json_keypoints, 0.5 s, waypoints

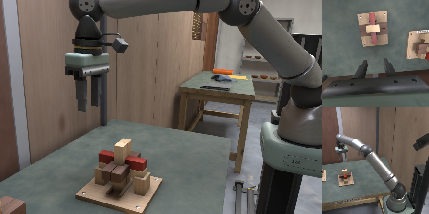R 415 -557 1066, 0 0 -100, 100 -1 0, 44. Base. Camera 920 -218 1227, -92 -29 -26, -31 95 6
{"arm": {"points": [415.4, -556.3, 1186.4, 382.8, -556.4, 1066.5, 447.1, -557.1, 1066.3]}, "base": [0.0, 0.0, 0.000]}

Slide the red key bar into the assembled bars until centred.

{"done": true}
